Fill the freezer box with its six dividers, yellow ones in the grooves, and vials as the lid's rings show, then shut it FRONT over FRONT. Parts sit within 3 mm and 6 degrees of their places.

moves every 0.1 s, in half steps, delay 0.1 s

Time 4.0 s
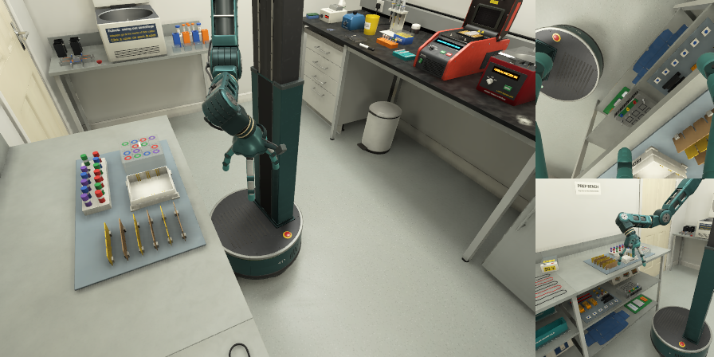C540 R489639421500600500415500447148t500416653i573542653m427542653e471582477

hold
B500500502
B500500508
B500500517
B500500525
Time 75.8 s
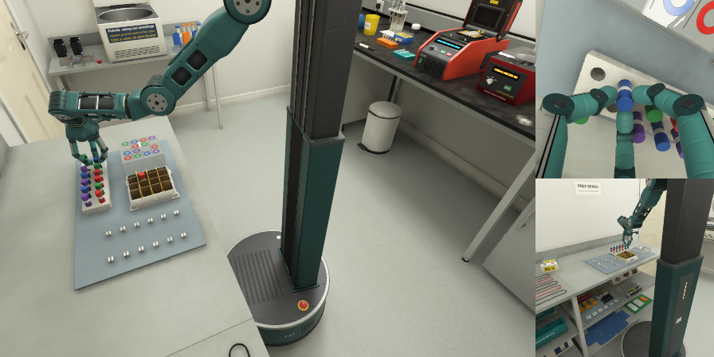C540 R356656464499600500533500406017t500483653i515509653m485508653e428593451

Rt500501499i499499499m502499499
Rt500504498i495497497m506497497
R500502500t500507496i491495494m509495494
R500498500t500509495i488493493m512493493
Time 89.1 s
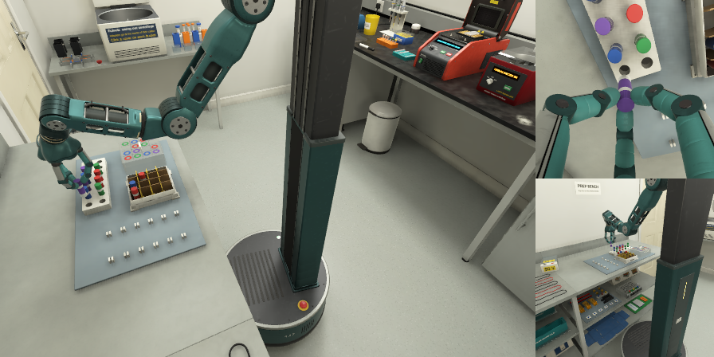C540 R367640419500600500590500457013t500485652i514508652m488507652e441602435

R578494533
R602502543
R613502550
R613506550
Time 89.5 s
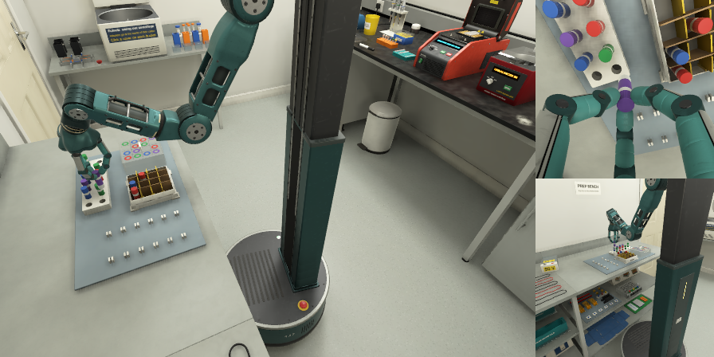C540 R381638425499600500590500457013t500486652i514508652m488507652e452609440

R601508545
R572508532
R541506518
R516504508
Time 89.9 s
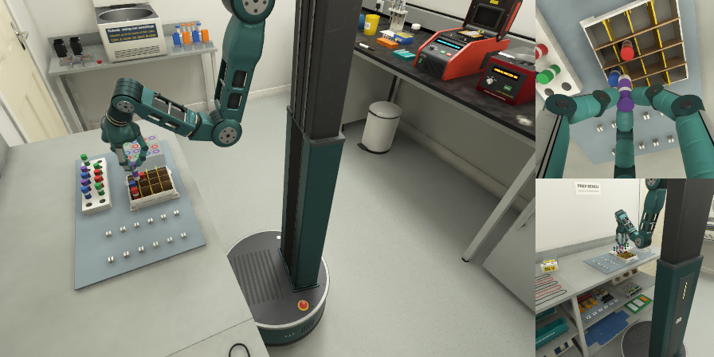C540 R403639435499600500590501457013t500486652i514508652m488507652e472617448

hold
hold
hold
R498524499501500498500
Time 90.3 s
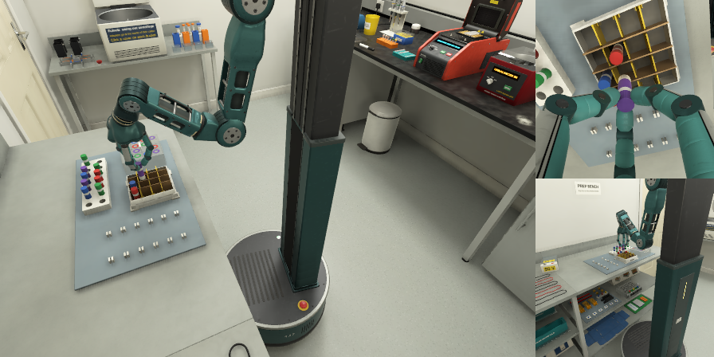C540 R404639435500600500590500457013t500486652i514508652m488507652e472617448

R498550499499500497500
R500562500
R500562500
R500546500
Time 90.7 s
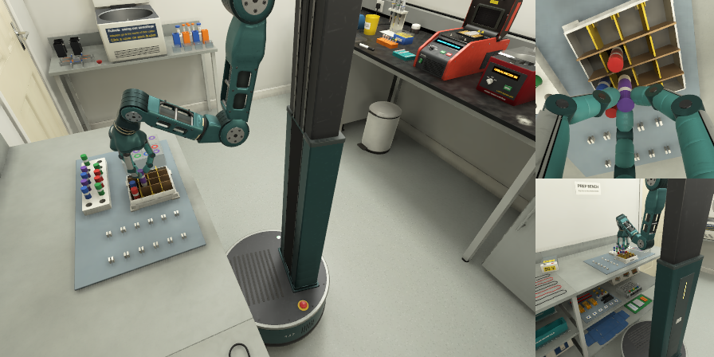C540 R404648435501600500590499457013t500486652i514508652m488507652e475618449

R502528501
R502512501
R500504500
hold
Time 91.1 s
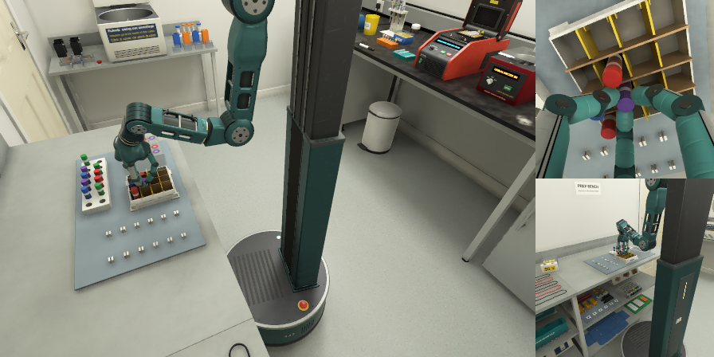C540 R404656435501600500590499457013t500486652i514508652m488507652e478618451

hold
R500500500500498500500t500505498i492495496m508496496
R498500499500496500500t500502499i497498499m503498499
Rt500499500i501500500m499500500
R500500500t500499500i501501500m499501500
